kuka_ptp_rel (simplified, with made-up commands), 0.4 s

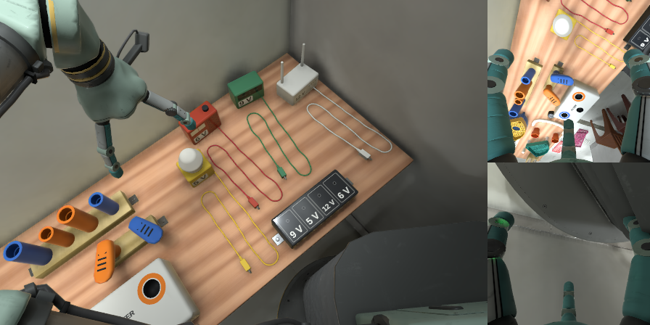R joints -33 8 -10 72 8 -37 4, 45 -231 367, 12 0 -99, 94 32 11, 142, tips 0 -82 147, 71 41 147, -71 41 147. L joints -17 131 15 97 -81 96 -103, 413 438 1116, 0 0 -100, 0 -100 0, 142, tips 0 82 147, 71 -41 147, -71 -41 147. Torso joints 334. Camera 130 240 1539, 42 7 -90, -9 -99 -11

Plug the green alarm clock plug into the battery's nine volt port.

R: PTP_REL {A1 0.56, A2 -0.15, A3 0.01, A4 -1.40, A5 -0.25, A6 0.98, A7 -0.36}
L: PTP_REL {A1 -0.20, A2 -0.31, A3 0.03, A4 0.44, A5 -0.22, A6 -0.48, A7 0.55}
SET_torso({t1 5.5})
